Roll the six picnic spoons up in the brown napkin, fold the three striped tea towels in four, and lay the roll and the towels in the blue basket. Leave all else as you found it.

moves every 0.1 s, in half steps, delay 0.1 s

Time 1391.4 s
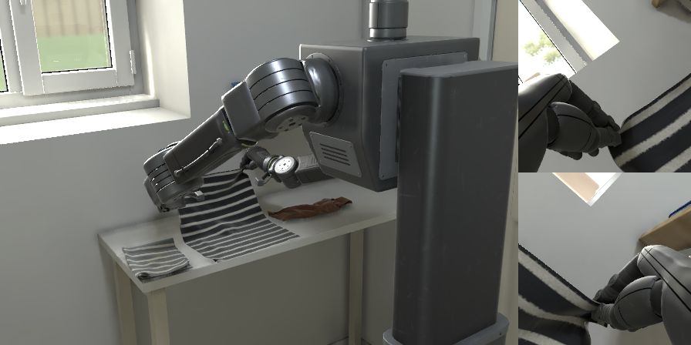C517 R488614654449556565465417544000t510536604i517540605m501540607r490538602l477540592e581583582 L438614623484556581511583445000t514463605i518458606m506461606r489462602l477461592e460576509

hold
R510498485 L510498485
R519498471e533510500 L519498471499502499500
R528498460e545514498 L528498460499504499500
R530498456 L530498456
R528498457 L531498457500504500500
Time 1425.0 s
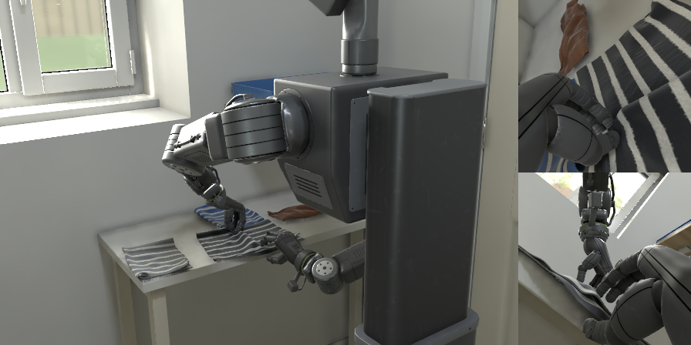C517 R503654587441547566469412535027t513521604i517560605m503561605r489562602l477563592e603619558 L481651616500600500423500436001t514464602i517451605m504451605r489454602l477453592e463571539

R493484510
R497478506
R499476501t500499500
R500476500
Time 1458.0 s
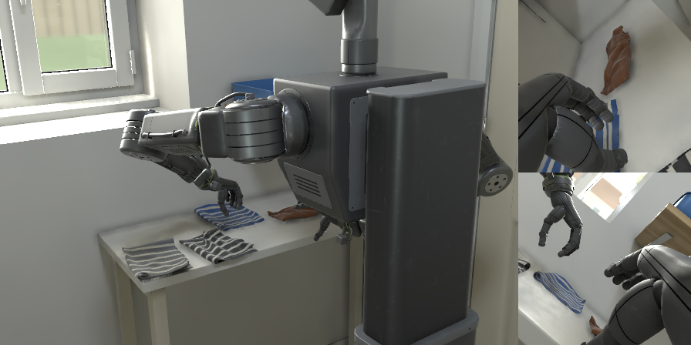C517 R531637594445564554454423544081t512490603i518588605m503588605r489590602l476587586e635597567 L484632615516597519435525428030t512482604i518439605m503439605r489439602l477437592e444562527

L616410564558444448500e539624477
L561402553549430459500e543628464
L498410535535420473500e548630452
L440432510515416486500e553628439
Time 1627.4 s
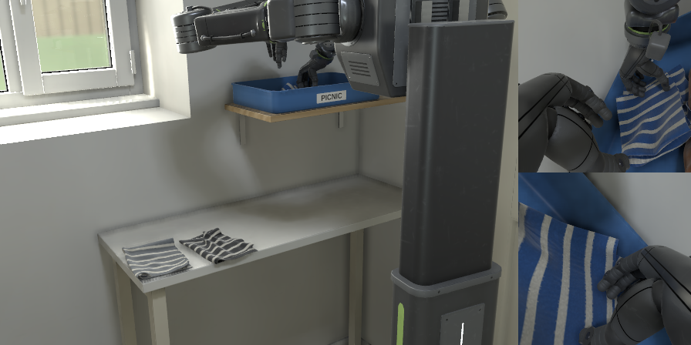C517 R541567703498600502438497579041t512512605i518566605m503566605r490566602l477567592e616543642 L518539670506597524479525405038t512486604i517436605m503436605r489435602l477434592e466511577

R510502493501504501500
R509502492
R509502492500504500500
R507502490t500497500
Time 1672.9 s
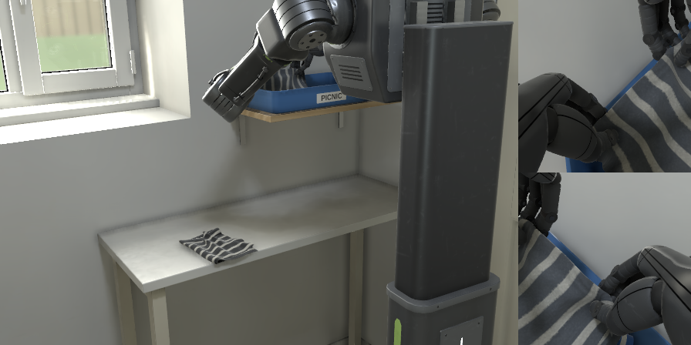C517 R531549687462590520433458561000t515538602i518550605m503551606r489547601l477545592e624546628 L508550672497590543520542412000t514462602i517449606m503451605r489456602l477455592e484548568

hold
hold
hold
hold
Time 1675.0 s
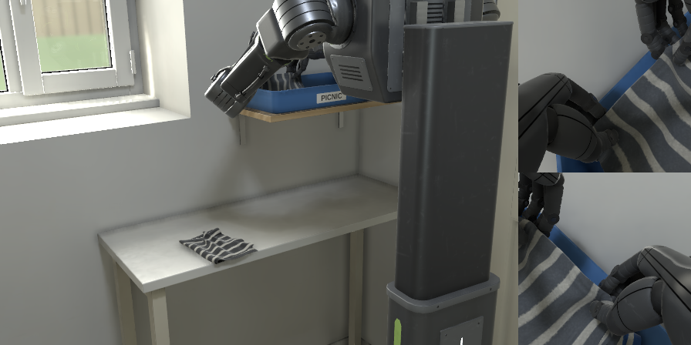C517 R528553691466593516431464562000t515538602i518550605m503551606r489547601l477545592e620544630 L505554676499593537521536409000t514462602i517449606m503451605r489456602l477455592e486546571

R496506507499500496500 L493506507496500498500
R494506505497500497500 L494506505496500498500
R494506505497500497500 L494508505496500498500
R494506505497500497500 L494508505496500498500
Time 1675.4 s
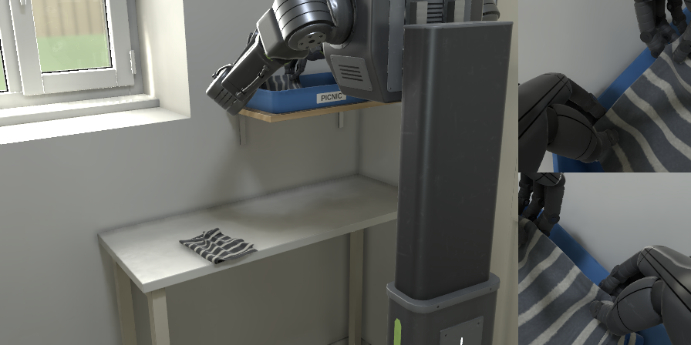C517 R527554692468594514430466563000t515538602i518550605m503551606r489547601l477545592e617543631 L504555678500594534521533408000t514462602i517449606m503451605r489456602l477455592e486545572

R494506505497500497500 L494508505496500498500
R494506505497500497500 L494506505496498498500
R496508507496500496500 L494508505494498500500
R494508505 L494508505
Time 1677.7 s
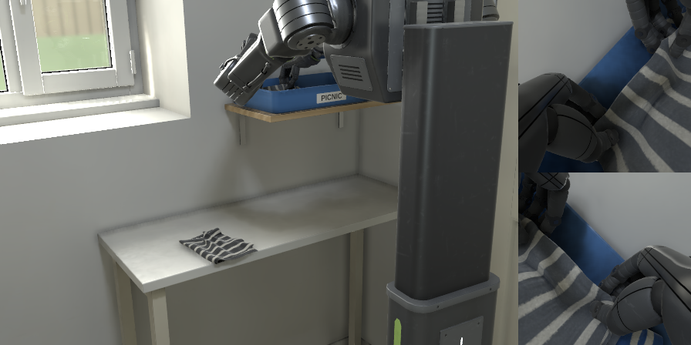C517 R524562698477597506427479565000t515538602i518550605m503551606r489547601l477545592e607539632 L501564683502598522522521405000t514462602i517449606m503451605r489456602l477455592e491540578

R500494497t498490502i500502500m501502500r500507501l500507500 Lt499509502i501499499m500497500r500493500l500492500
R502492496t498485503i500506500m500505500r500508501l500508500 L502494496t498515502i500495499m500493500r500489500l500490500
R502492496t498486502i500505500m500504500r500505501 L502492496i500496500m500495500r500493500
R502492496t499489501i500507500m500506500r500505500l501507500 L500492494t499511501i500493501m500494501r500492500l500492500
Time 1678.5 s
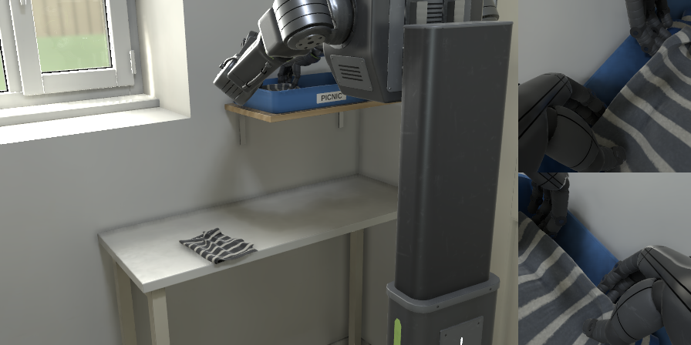C517 R524561698477597506427479565026t513520604i518559605m503559605r489559602l477560592e607538633 L500563683502598522522521405026t512480604i518441605m503441605r489441602l477439592e490540578

Ri500503500m500503500 L502494496
R502496496
hold
hold
hold
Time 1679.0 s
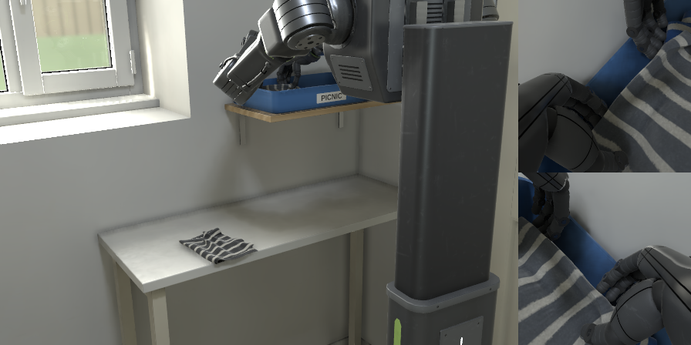C517 R524560698477597506427479565034t512516604i518563605m503563605r489563602l477564592e607538633 L501562683502598522522521405034t512484604i518437605m503437605r489437602l477435592e490539578

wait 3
L500498494
hold
hold
L502498496
hold
hold
R500494497 L500492497
R500488497 L500486497
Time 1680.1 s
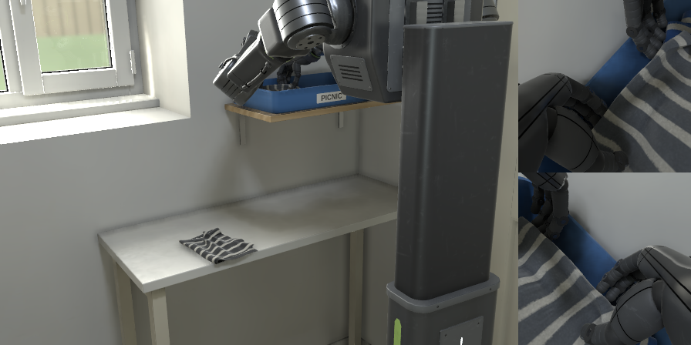C517 R524560698477597506427479565034t512516604i518563605m503563605r489563602l477564592e607538633 L501562683502598522522521405034t512484604i518437605m503437605r489437602l477435592e490540578

R500484497 L500482497503500500500
R502482496503500500500 L500482497
R502482496 L500482497
R502484496 L500482497501500501500
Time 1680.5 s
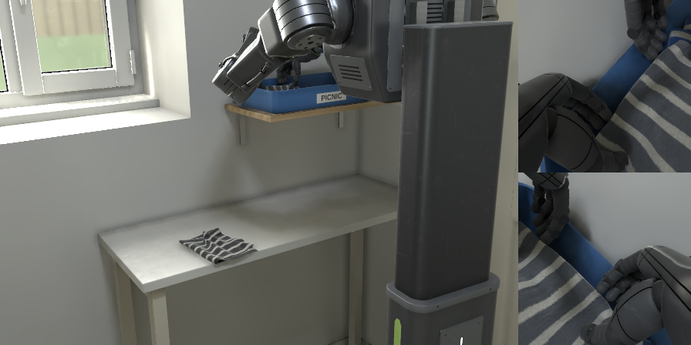C517 R524558698477597507427478565034t512516604i518563605m503563605r489563602l477564592e607537633 L501560683502597523522522405034t512484604i518437605m503437605r489437602l477435592e490539578

R500484497501502501500 L501482499
R500484497 L501482499503500500500
R500482497 L502482496503500500500e494488503
R502482496501500501500 L500480494504500502500
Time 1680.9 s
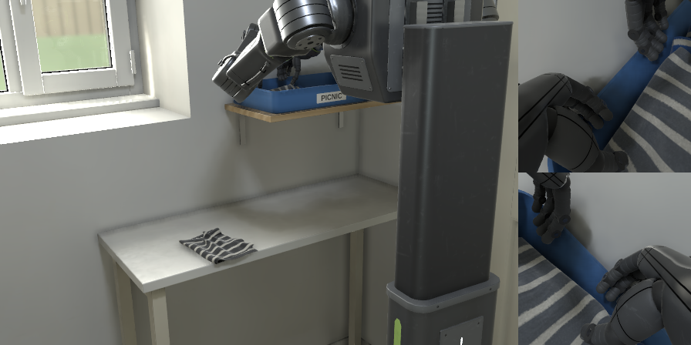C517 R524555698476597507428477565034t512516604i518563605m503563605r489563602l477564592e608537633 L501557683502597524522523405034t512484604i518437605m503437605r489437602l477435592e490538578

R503480494503500503500 L500478492504502502500
R507478493504502504500 L502476490504502502500
R512476492504502504500 L500474486506500500500
R514472489505502506500 L500472483507500502500
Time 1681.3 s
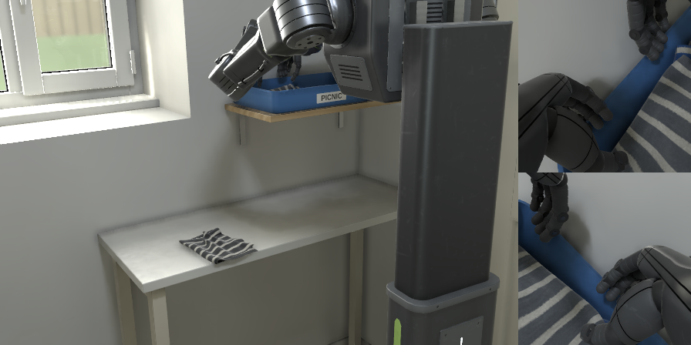C517 R524552697475596509429475565034t512516604i518563605m503563605r489563602l477564592e609536634 L501553682501597526521525406034t512484604i518437605m503437605r489437602l477435592e488537578

R516472488505502506500 L501470480508500500500
R516472485505504506500 L502468479508500503500
R519472485505504506500 L502468476508500503500
R520472484505504506500 L505470473508500503500
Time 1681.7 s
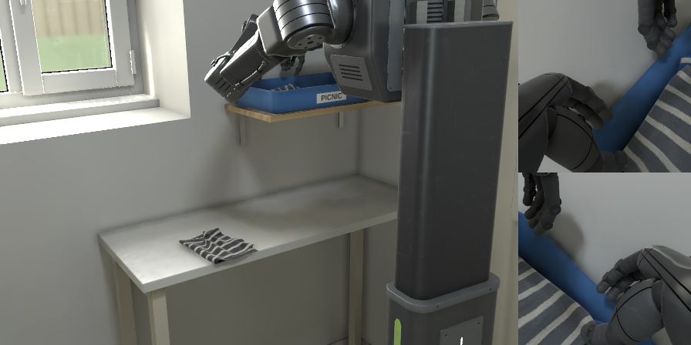C517 R527547696472595513431471566034t512516604i518563605m503563605r489563602l477564592e613537633 L501548680500595531521530407034t512484604i518437605m503437605r489437602l477435592e486538576

R527474480507504507500 L509474466510500502500
R533476474508506506500 L512476461510500502500
R538478470510508507500e548512493 L515476458511502500500
R541478467508508509500e550512491 L518476455510502502500
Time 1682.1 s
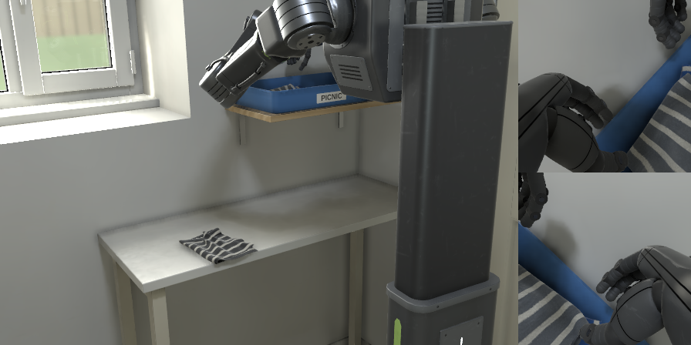C517 R532543693468593518434465566034t512516604i518563605m503563605r489563602l477564592e618539633 L502544675499593536521536409034t512484604i518437605m503437605r489437602l477435592e483540572

R542478469508508509500 L517476454510502502500
R542480469507508507500 L520476454510502502500
R542480469508508506500 L517478454510502502500
R540482470508508506500 L517480457510502502500
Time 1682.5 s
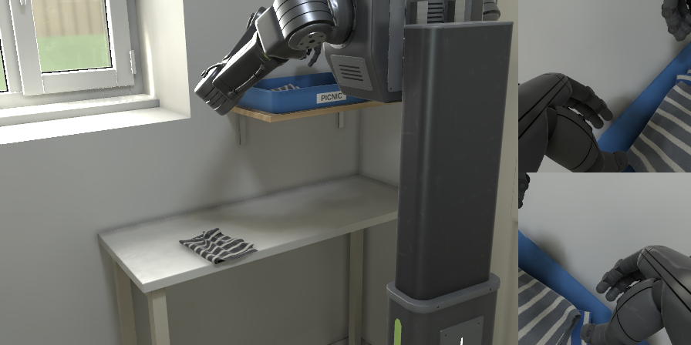C517 R539539688465590524439458568034t512516604i518563605m503563605r489563602l477564592e628542631 L506540667498591542519541411034t512484604i518437605m503437605r489437602l477435592e480543568

R529486478 L511486468507500502500
R515492486
R503496494
hold
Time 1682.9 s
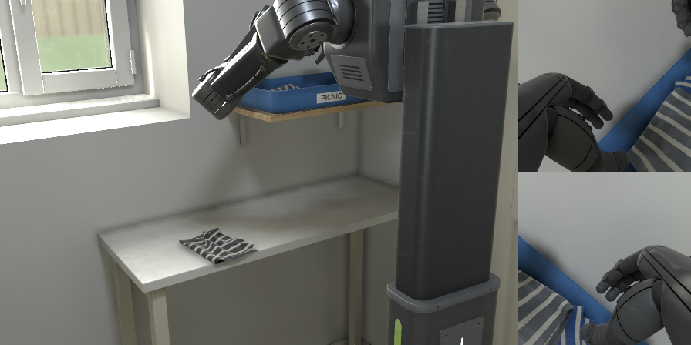C517 R544537685464589528442455568034t512516604i518563605m503563605r489563602l477564592e634544629 L508537663497589546519545413034t512484604i518437605m503437605r489437602l477435592e479546565

hold
hold
hold
hold
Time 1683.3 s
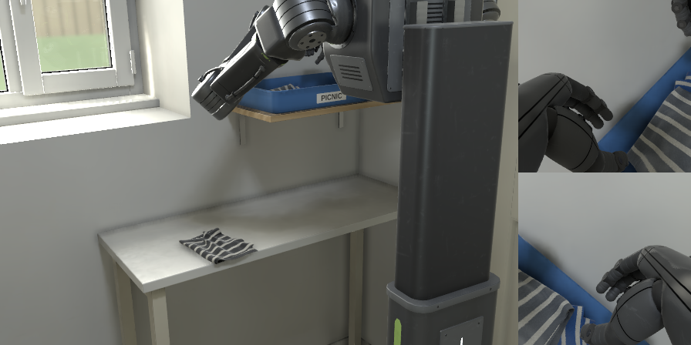C517 R543537685464589528442455568034t512516604i518563605m503563605r489563602l477564592e634544629 L507537663497589545519545413034t512484604i518437605m503437605r489437602l477435592e479546565

hold
R500498497
hold
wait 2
B499501499
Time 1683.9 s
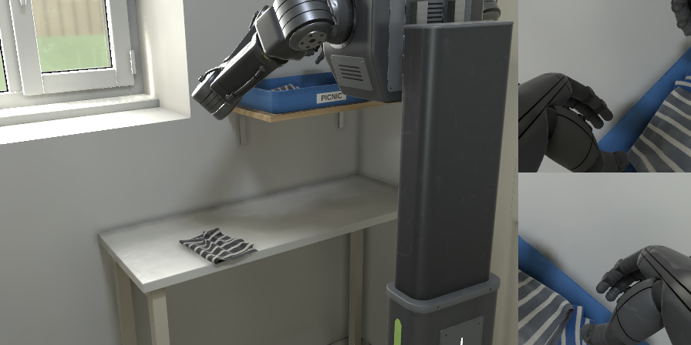C517 R543537685464589528442455568034t512516604i518563605m503563605r489563602l477564592e634543629 L507537663497589545519545413034t512484604i518437605m503437605r489437602l477435592e479546565

B497505496
B494511491
B491517486
B488523482
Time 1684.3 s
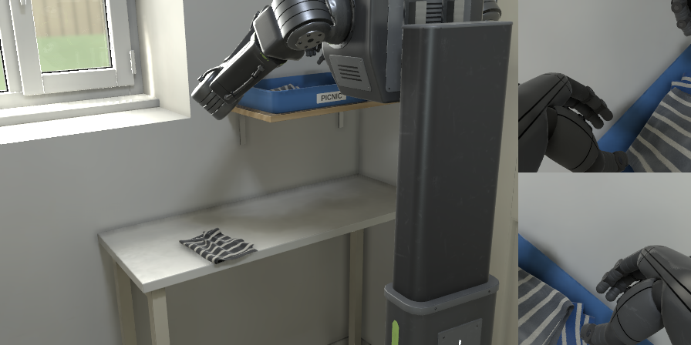C517 R545538684464589528444455569034t512516604i518563605m503563605r489563602l477564592e634543626 L509538662498589545517545412034t512484604i518437605m503437605r489437602l477435592e478546564

B485529478
B482534473
B479539469
B477544465
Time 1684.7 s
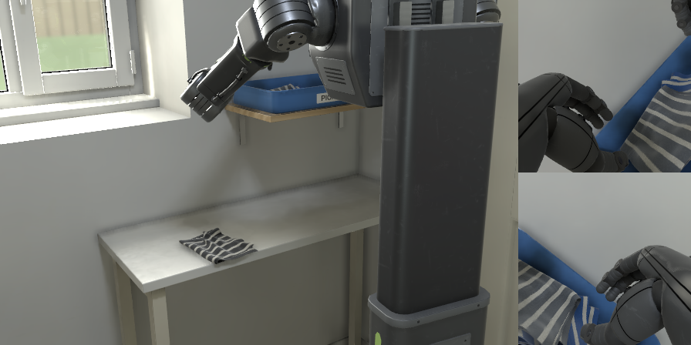C517 R547537674466589531448455573034t512516604i518563605m503563605r489563602l477564592e632544612 L509537654501589545511545411034t512484604i518437605m503437605r489437602l477435592e473546560

B475548462
B474552458
B472556456
B470560453
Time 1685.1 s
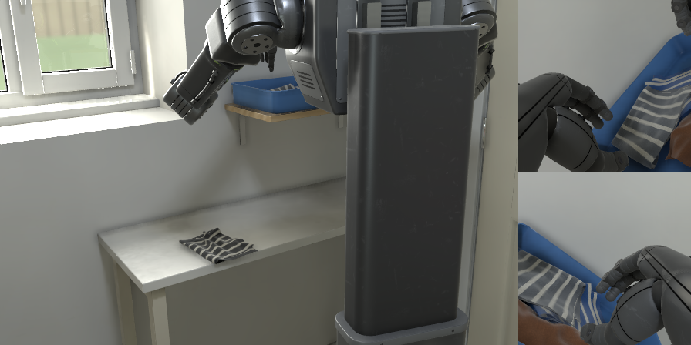C517 R550537658470589535457455578034t512516604i518563605m503563605r489563602l477564592e627543588 L511537643506589545501545411034t512484604i518437605m503437605r489437602l477435592e464546554

B469562451
B468564449
B467565448
B467567447
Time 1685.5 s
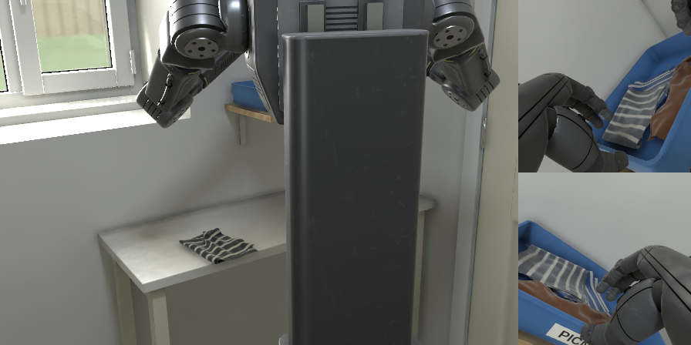C517 R551537637475589539469455584034t512516604i518563605m503563605r489563602l477564592e618543557 L510537629513589544488545412034t512484604i518437605m503437605r489437602l477435592e451546548

B467568447
R496498498 B467568447
B467567447
B467565448
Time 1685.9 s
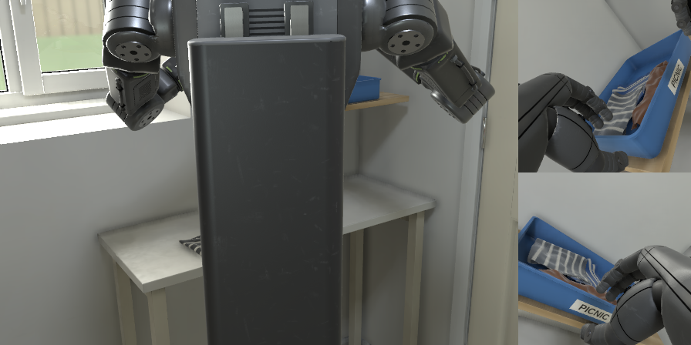C517 R549537616482589542483455588034t512516604i518563605m503563605r489563602l477564592e602543526 L506537614520589541474545415034t512484604i518437605m503437605r489437602l477435592e436546543

B468564450
B469562451
B470559453
B472555456
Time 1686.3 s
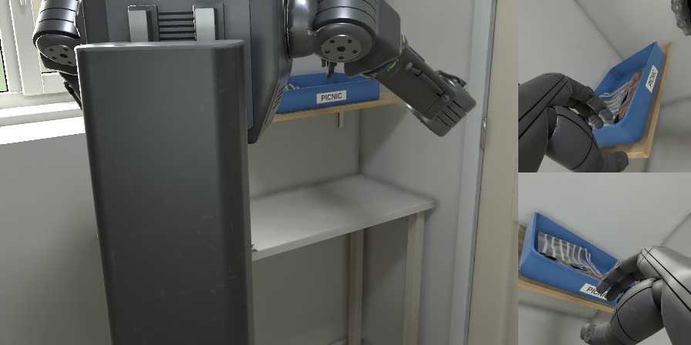C517 R543537596488589544496455589034t512516604i518563605m503563605r489563602l477564592e583543499 L501537600526589538462545419034t512484604i518437605m503437605r489437602l477435592e421546540

B474552459
B475548462
B477544465
B480539469
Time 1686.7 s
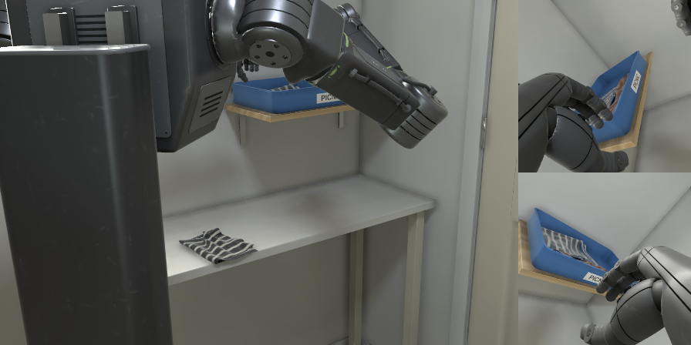C517 R537537581494589545506455589034t512516604i518563605m503563605r489563602l477564592e564543479 L495537590530589534453545424034t512484604i518437605m503437605r489437602l477435592e408546540

B483534473
B485528477
B488522482
B491517487
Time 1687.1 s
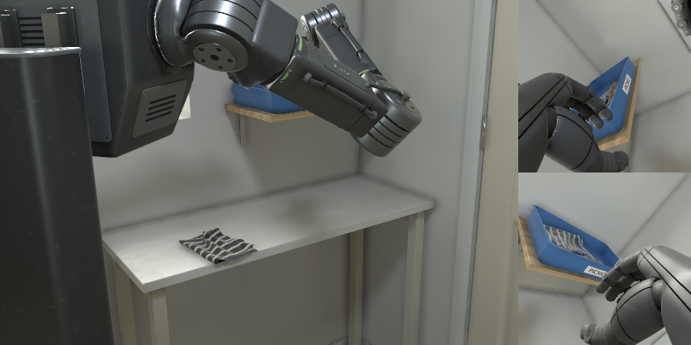C517 R532537571497589546513455588034t512516604i518563605m503563605r489563602l477564592e550543467 L491537584533589532447545428034t512484604i518437605m503437605r489437602l477435592e400546541

B494511491
B497505495
hold
hold
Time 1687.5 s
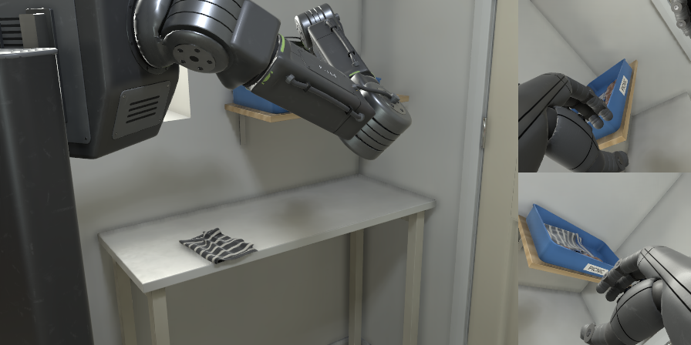C517 R530537569498589546515455588034t512516604i518563605m503563605r489563602l477564592e545543463 L490537582533589531445545430034t512484604i518437605m503437605r489437602l477435592e397546541

hold
hold
hold
R472524502497504500500l500501500 L479524506499506501500
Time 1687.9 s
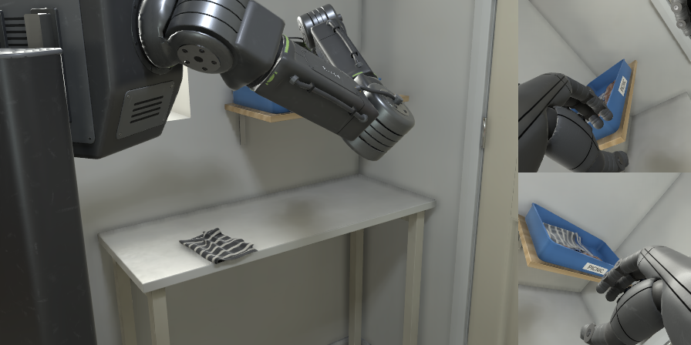C517 R531537569498589546515455588034t512516604i518563605m503563605r489563602l477564592e545543463 L491537582533589531445545430034t512484604i518437605m503437605r489437602l477435592e397546541

R452552507496506501500i500501500m500501500 L467552517496512504500t501501500m500499500l500499500
R435574512494508503500 L455572526494516505500
R429578512493510501500t500499500r500501500l500501500 L451576530493516507500t500501500i500499500r500499500
R428578511493510501500 L450578528493516507500
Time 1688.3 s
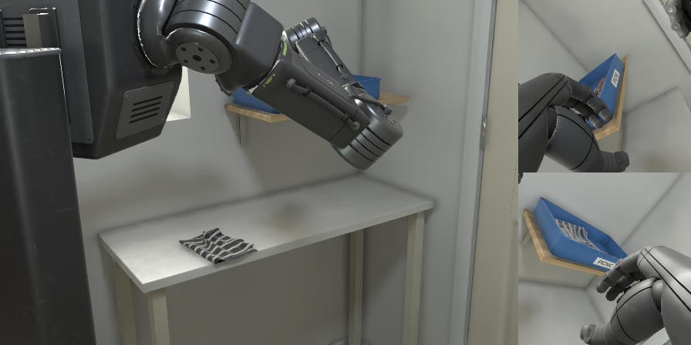C517 R524546570499590544519457589035t512516604i518563605m503564605r489563602l477565592e542548465 L486546585533591527439542432035t513484604i518437605m503437605r489437602l477434592e392548540

R429576509493510501500i500501500 L453578526493518507500t500501500
R430578511493510501500 L454576524494518505500
R432578509494510503500t500499500m500501500r500501500l500501500 L454576524494518505500i500499500m500499500r500499500l500499500
R430576511494510503500 L453576526494516505500
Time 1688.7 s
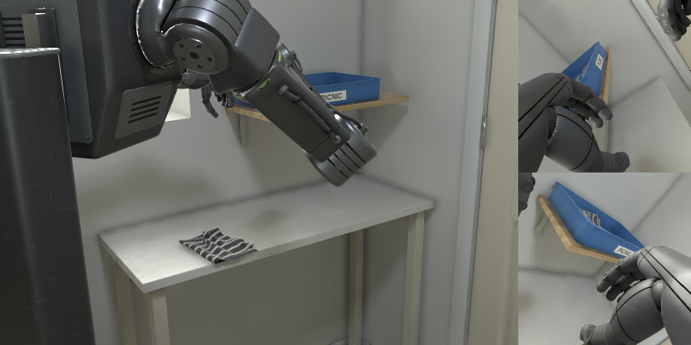C517 R512560572501592540525462589036t512515604i518564605m503564605r489564602l477566592e533555467 L478560589532593520431537438036t513485604i518436605m503436605r489436602l477434592e382549539

R430576511493510501500 L453576526493516507500
R428574511491510503500 L453574526494516508500
R426572512489510505500 L454572524493516510500
R426570512487512507500e435516531 L454570521494516511500
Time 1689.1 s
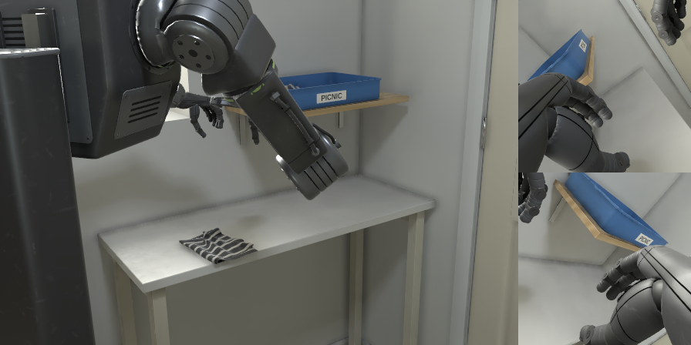C517 R499573574501594535531466589038t512514604i518564605m503565605r489565602l477566592e522562470 L470573594529595513424531444037t513485604i518435605m503435605r489435602l476434592e375549538

R423568512484512507500e434510535 L456566520493516513500
R423566512483514508500e431506538 L454564519494514514500
R422564513483514508500 L454564519493514513500
R422564513483514508500 L454566519493514513500
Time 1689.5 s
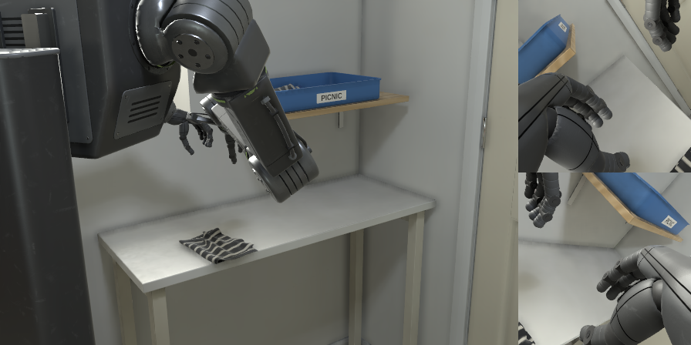C517 R486585576499597526539476589038t512514604i518564605m503565605r489565602l477566592e511564475 L461585598523597506417523450037t513485604i518435605m503435605r489435602l476434592e373547538

R422564513483514508500e434488541 L456566520493516513500
R422566513483514508500e445476547 L457564519494516514500
R428562511484512507500e455466548 L460560516494514514500
R452542507490508504500e469474537 L471542511495510510500
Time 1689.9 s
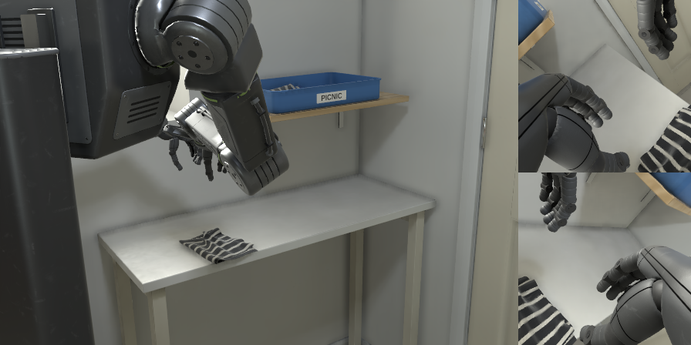C517 R472597579497599516547488587038t512514604i518564605m503565605r489565602l477566592e499563482 L453597601516599500411515457037t513485604i518435605m503435605r489435602l476434592e374548538

Re485484519
R494504497499502501500
hold
hold
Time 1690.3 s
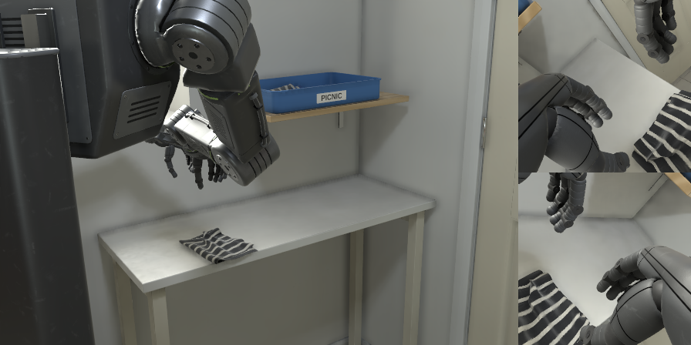C517 R467602580496599513550491586038t512514604i518564605m503565605r489565602l477566592e495560486 L450601602513599498409511460037t513485604i518435605m503435605r489435602l476434592e377548539

hold
hold
R504498499
R507498499 L503498497
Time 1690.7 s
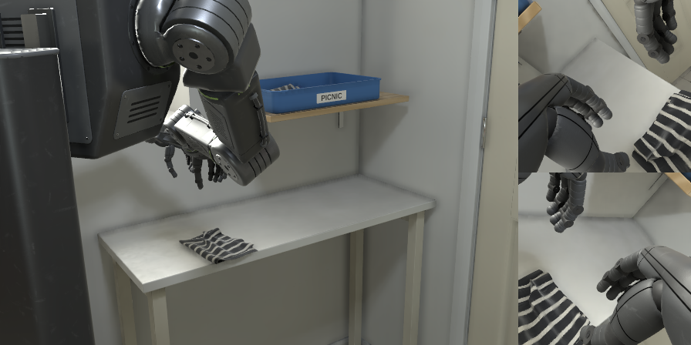C517 R467602580496599512550491586038t512514604i518564605m503565605r489565602l477566592e495560486 L450601602513599498409511460037t513485604i518435605m503435605r489435602l476434592e377548539

hold
hold
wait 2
R500500497 L502500496
R500510497e499510501 L502510496e506508503
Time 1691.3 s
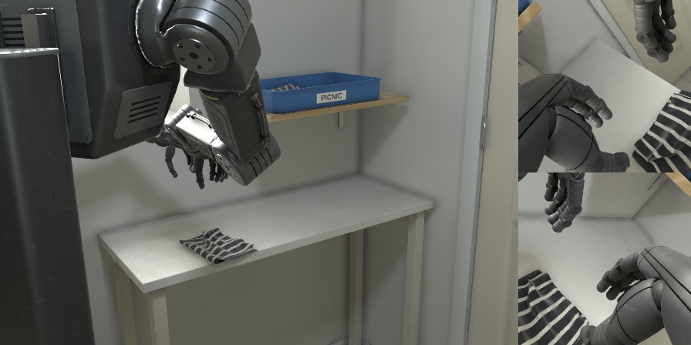C517 R468601580496599513550491586038t512514604i518564605m503565605r489565602l477566592e495560487 L451601602513599498409511460037t513485604i518435605m503435605r489435602l476434592e377548539

R500526497e499526501 L502524496e506524503
R502544496e499542501 L500542497e506540503
R500556497e499550501 L501556499e508552500
R500562497e496554501 L501562499e511556500
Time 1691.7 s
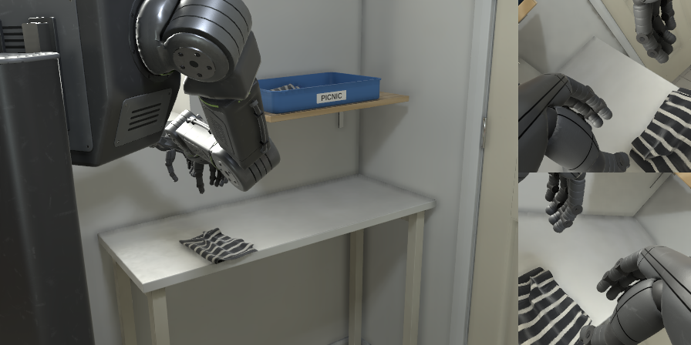C517 R468606580496599513550491586038t512514604i518564605m503565605r489565602l477566592e495563486 L451605602513599498409511460037t513485604i518435605m503435605r489435602l476434592e377551539

R500560497e496554501 L502560496e508556500
R502554496e499552501 L502552496e506554500
R502550496e500550503 L500550494e506552500
R502548496e500548503 L500548497e506552500
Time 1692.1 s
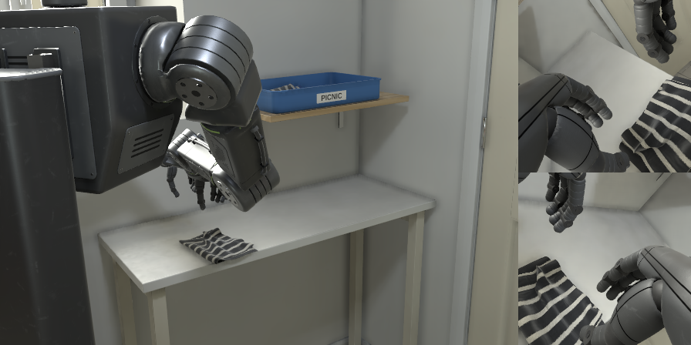C517 R468617580496599513550491586038t512514604i518564605m503565605r489565602l477566592e495575486 L451617602513599498409511460037t513485604i518435605m503435605r489435602l476434592e378563539

R501548499e499548501 L500550497e507550502
R501548499e499548501 L500546497e506550503
R501542499e500548503 L502540496e503548503
R500530497e503542503 L502528496e500540503
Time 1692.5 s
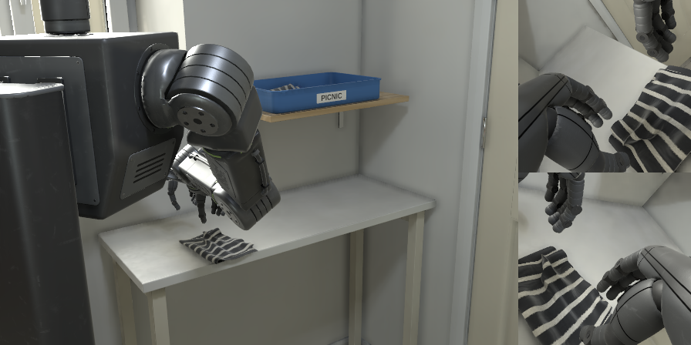C517 R468625580496599513550491586038t512514604i518564605m503565605r489565602l477566592e495582486 L451625602513599498409511460037t513485604i518435605m503435605r489435602l476434592e378570539

hold
hold
hold
hold
